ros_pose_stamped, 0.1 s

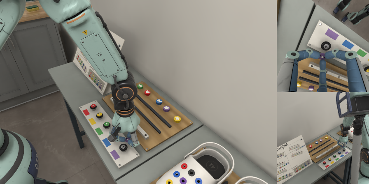R 395 -86 43, 0 0 -100, -16 99 0, 15, tips 0 -17 132, 13 7 132, -13 7 132. Base. Camera 240 -521 640, 33 71 -63, 90 -43 -2
pose: {position: {x: 0.3945, y: -0.0861, z: 0.0432}, orientation: {x: 0.082, y: -0.997, z: -0.002, w: 0.001}}
gripper: {position: 0.0154}
thumb: {thumb_x: 0.0000, thumb_y: -0.0171, thumb_z: 0.1320}
index: {index_x: 0.0132, index_y: 0.0067, index_z: 0.1324}
middle: {middle_x: -0.0133, middle_y: 0.0074, middle_z: 0.1324}
base: {forward: 0.0000, left: 0.0000, turn_left: 0.000}

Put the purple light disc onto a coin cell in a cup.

pose: {position: {x: 0.3913, y: -0.0861, z: 0.0432}, orientation: {x: 0.082, y: -0.997, z: -0.002, w: 0.001}}
gripper: {position: 0.0009}
thumb: {thumb_x: 0.0000, thumb_y: -0.0151, thumb_z: 0.1310}
index: {index_x: 0.0095, index_y: 0.0046, index_z: 0.1303}
middle: {middle_x: -0.0094, middle_y: 0.0045, middle_z: 0.1296}
